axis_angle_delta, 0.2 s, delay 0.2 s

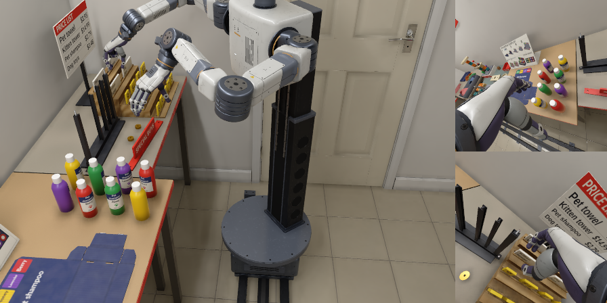R 446 -547 1045, 0 0 -100, 85 -53 0, 36, tips 15 21 125, 24 72 126, 6 72 125, -10 41 66, -21 39 59. L 502 13 1148, 0 0 -100, -100 0 0, 96, tips 15 12 123, 21 -106 124, 4 -106 125, -13 -107 122, -28 -104 102. Base. Camera 884 1160 1855, -40 -69 -61, -86 52 -2

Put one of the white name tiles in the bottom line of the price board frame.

right position: 0.4 -7.7 -6.2; rotation: -0.06 0.09 -0.99 3.6; gripper: 3.6; thumb: 0.0 -0.1 0.0; index: 0.0 0.0 0.0; middle: 0.0 0.0 0.0; ring: 0.0 0.0 -0.1; little: -0.1 0.0 0.0
left position: 0.1 0.0 0.0; rotation: 0.61 0.71 -0.36 0.1
base: 0.0 0.0 0.0
